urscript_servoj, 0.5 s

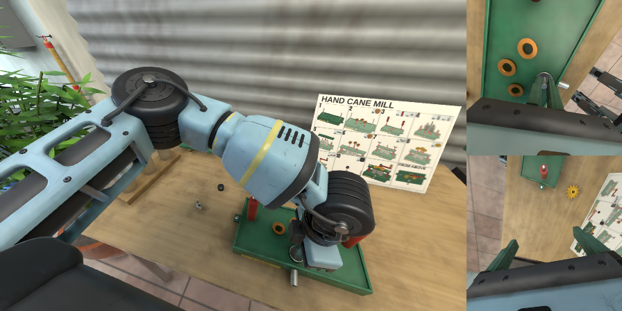R joints 2 135 38 93 129 -90 88, 491 -349 308, -1 -1 -100, 86 51 -1, 110. L joints 134 -3 -106 100 -79 71 19, 379 -89 63, 1 0 -100, -99 -17 -1, 11. Torso joints 364. Base. Head 17 41. Camera 210 25 473, 72 22 -66, 29 -96 0
servoj([0.0311, 2.3604, 0.6694, 1.6209, 2.2452, -1.5635, 1.5323]) # right
rq_move(0) # right
servoj([2.3350, -0.0546, -1.8552, 1.7443, -1.3854, 1.2444, 0.3324]) # left
rq_move(229) # left
set_torso([0.364])
set_base([0.000, 0.000, 0.0000])
set_head([0.2988, 0.7195])

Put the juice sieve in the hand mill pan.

servoj([2.3253, -0.0578, -1.8657, 1.7430, -1.3966, 1.2355, 0.3444]) # left
rq_move(196) # left
set_base([0.000, 0.000, -0.0001])
